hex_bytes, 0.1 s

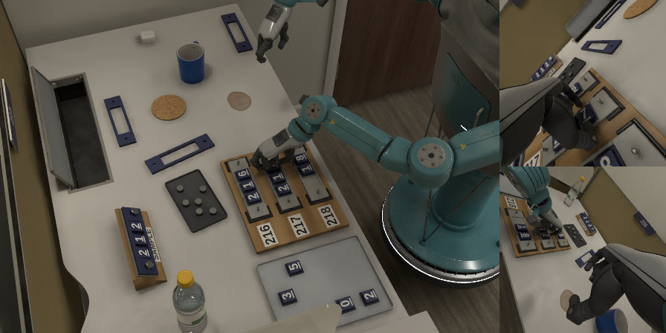R 61 1035 1180, 0 100 0, -65 0 -76, 35, tips 15 12 111, 15 82 112, 6 44 74. L 62 1200 936, 0 100 0, 95 0 33, 21, tips 17 -22 107, 17 -71 109, 7 -45 62. Base. Camera 1228, 0 79 62, 100 0 0

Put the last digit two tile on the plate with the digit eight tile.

800800800800800800A1580080080080080080080080080076D820760800800800C4280080080080080080080080D826800800800
